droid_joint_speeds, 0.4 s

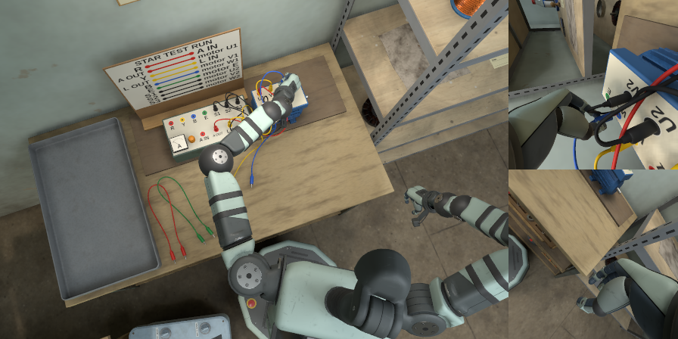R joints 143 36 6 129 18 1 -54, 382 -257 971, -29 -16 -94, 80 49 -33, 17, tips 12 19 104, 13 60 105, 6 36 62, -8 34 55. L joints 96 34 67 74 27 25 -116, 713 231 1013, 50 49 -71, -71 71 -1, 2, tips 13 -30 105, 13 -50 106, 6 -38 53, -8 -36 47. Torso joints 814. Base. Camera 92 201 2268, 23 5 -97, 20 -98 0

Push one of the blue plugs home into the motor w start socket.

[0.00, 0.00, 0.00, 0.00, 0.00, 0.00, 0.00, 0.80, 0.000, 0.000, 0.000, 0.000, 0.000, 0.000, 0.000, 0.000, 0.000, 0.000, 0.000, 0.000, -0.02, -0.01, -0.01, -0.02, -0.03, -0.01, -0.01, 1.00, 0.000, 0.000, 0.000, 0.000, 0.000, 0.000, 0.000, 0.000, 0.000, 0.000, 0.000, 0.000, 0.000, 0.000, 0.000, 0.000]
